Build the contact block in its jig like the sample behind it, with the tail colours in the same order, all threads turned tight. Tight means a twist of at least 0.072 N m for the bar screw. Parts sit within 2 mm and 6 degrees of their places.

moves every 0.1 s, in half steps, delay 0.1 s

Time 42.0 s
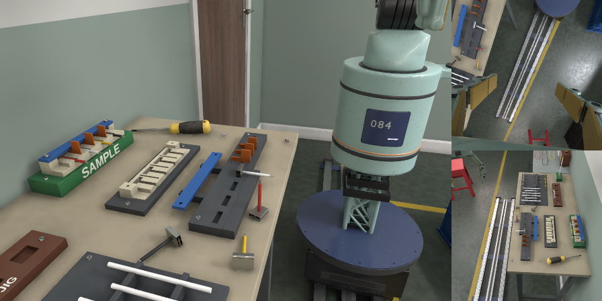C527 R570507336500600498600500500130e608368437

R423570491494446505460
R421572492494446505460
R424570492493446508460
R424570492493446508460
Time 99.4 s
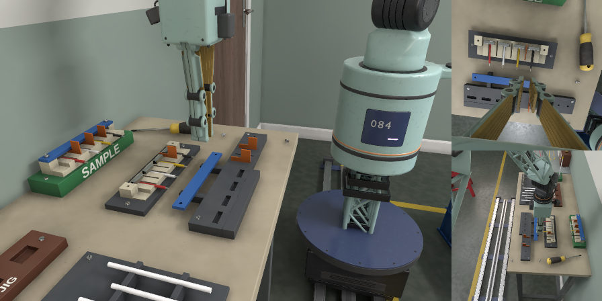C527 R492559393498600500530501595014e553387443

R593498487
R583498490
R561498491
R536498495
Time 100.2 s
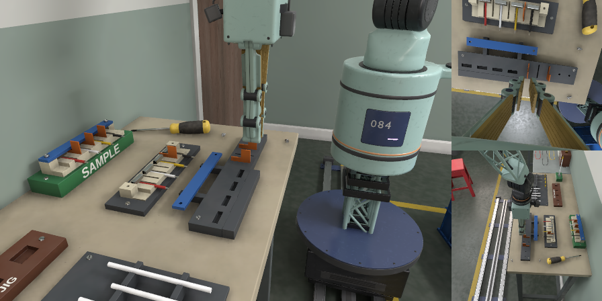C527 R514558390499600500530500595014e566380441

R490508503
R482518506500502500500
R476530508
R476534508
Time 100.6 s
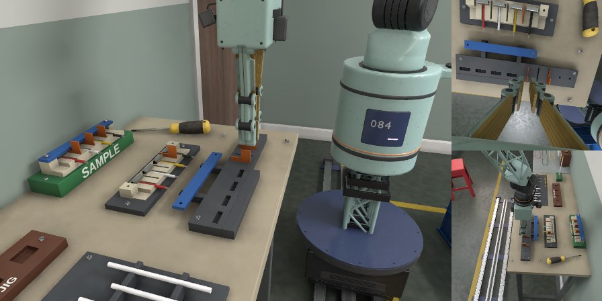C527 R511561391500600500531500595014e564382441

R484540505
R494538502
R501524502
hold
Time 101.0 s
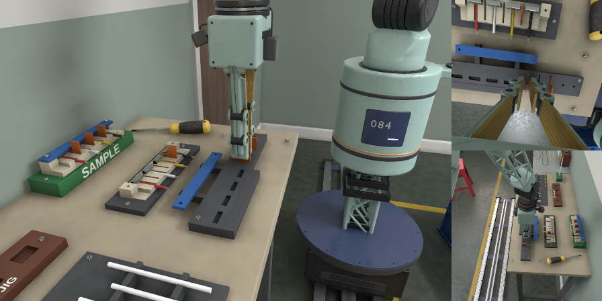C527 R509569392500600500531500595014e558387438

hold
hold
R500500500500500500486
hold
hold
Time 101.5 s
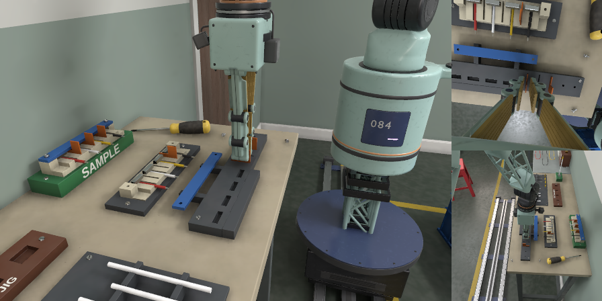C527 R509569392500600500531500595014e558387437

hold
R500496500
R500474500
R496452498
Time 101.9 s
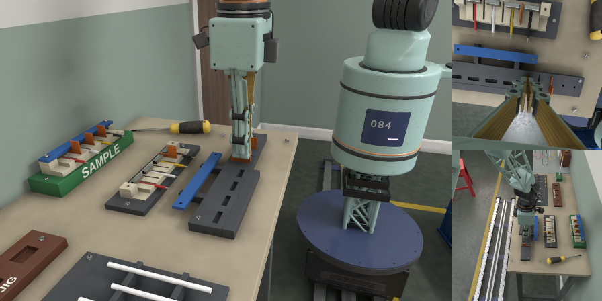C527 R509569392500600500531500595001e558387437

R474450495
R447468493
R422486489
R412496487
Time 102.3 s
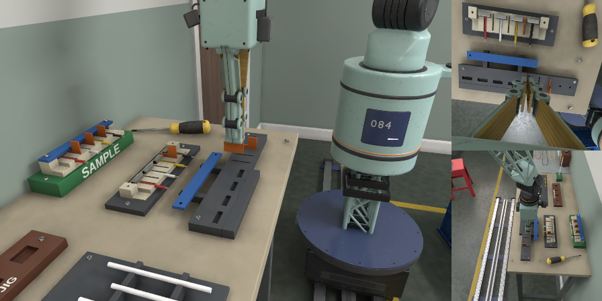C527 R503560392500600500531500595001e559384441

R408500487
R409500486
R408498487
R412500487
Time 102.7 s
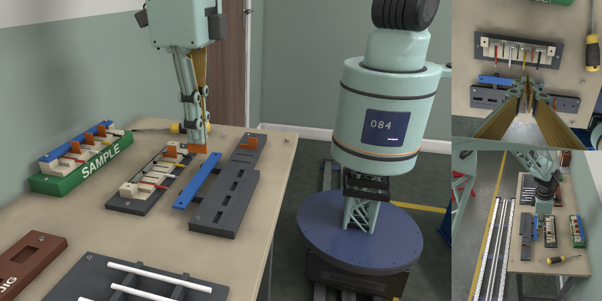C527 R485559389502600501531499595001e549391440

R428508492
R448516494
R472524496
R490526497
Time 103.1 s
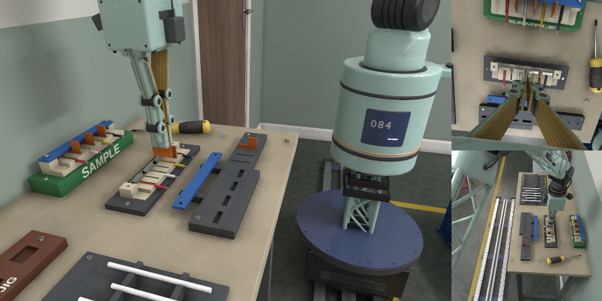C527 R469560387501600501531499595001e540398439

R499516498
R503506500
hold
hold
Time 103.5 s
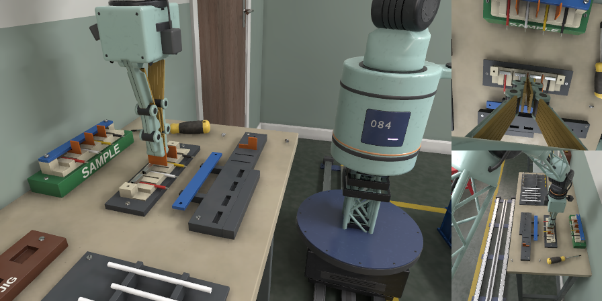C527 R468564387500600500531500595001e539400438

hold
hold
R500502500
R500506500
R500508500
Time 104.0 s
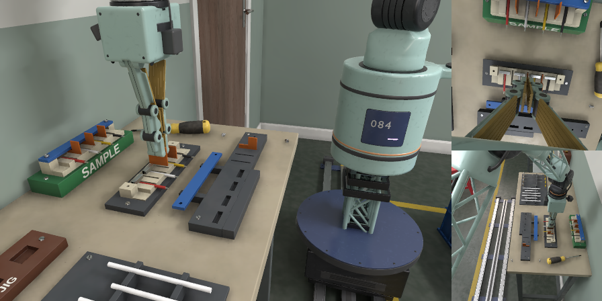C527 R468564387500600500531500595001e539400438

R500508500
R500508500
R500510500
R500510500
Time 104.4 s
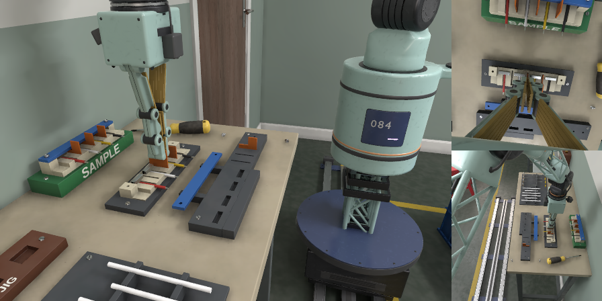C527 R468566387500600500531500595001e538401438

R500510500
R500508500
R500508500
R500508500
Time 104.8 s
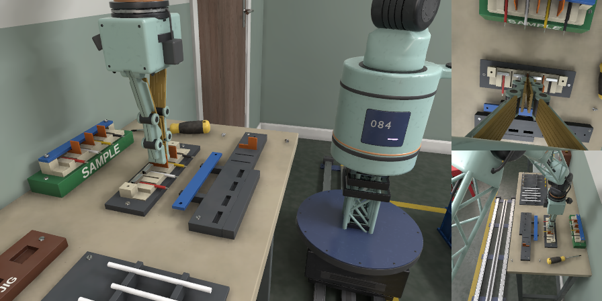C527 R468568387500600500531500595001e538402437

hold
hold
hold
R500500500
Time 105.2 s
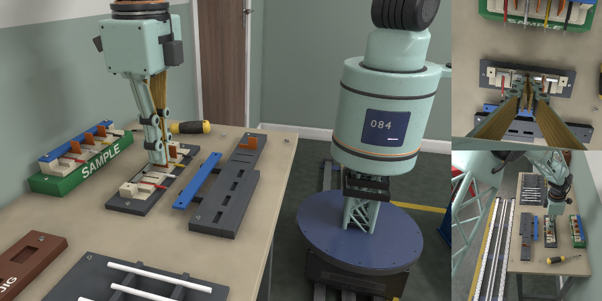C527 R468568387500600500531500595001e537402437

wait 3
R500500500500500500510
R500500500500500500508
hold
hold
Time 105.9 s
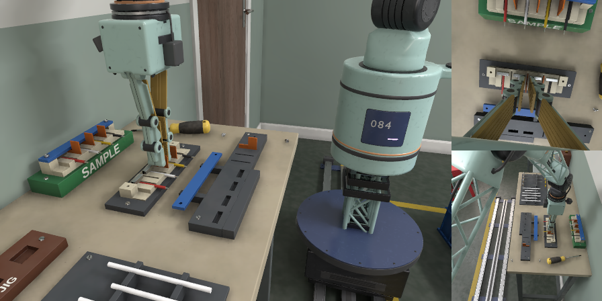C527 R468568387500600500531500595016e537402437

R500490500
R500468500
R511452504
R538458514
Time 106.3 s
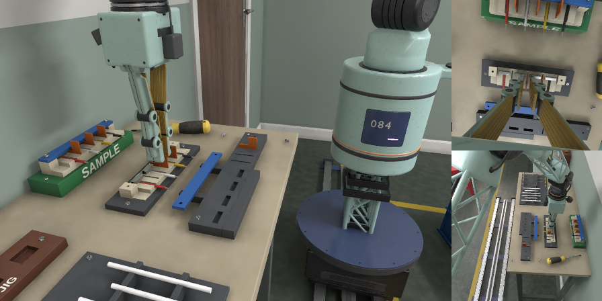C527 R469564387500600500531500595014e538401438

R565474523
R585488529
R593496533
R594498534
